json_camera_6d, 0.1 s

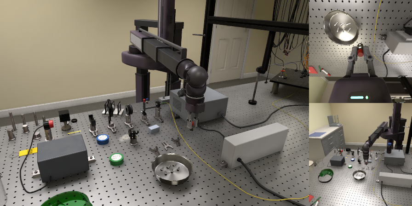R 147 85 862, -2 91 41, 87 -19 45, 14. Camera 630, 1 -91 -41
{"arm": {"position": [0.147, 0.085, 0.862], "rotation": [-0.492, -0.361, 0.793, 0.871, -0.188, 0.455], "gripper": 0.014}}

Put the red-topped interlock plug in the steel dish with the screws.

{"arm": {"position": [0.115, 0.103, 0.821], "rotation": [-0.461, -0.367, 0.808, 0.887, -0.175, 0.427], "gripper": 0.000}}
